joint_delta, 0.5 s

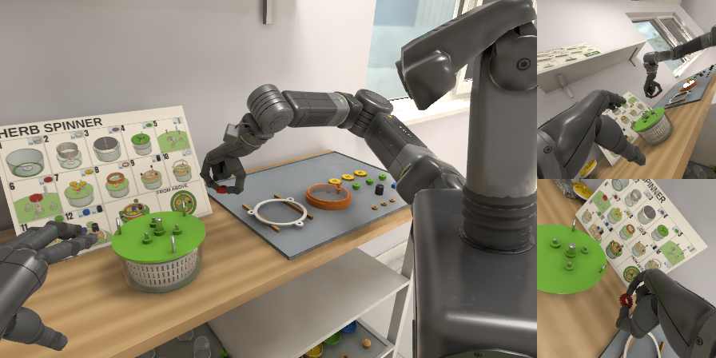R joints 129 56 -97 117 77 -85 70, 502 -235 128, 0 0 -100, 99 -17 0, 11, tips 18 29 106, 18 64 108, 7 45 62, -10 43 56, -22 42 51. L joints 122 65 -111 98 7 48 90, 503 157 181, 15 -75 -64, -12 63 -77, 96, tips 15 12 123, 21 -106 124, 4 -106 125, -13 -107 122, -28 -104 102. Torso joints 174. Base. Camera 182 385 467, 30 -86 -40, -94 -34 2

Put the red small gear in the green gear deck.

R475289496353498529539489t500506497i500492497m500500500r500500500l500500500 L499501500501500500499500 B500500500
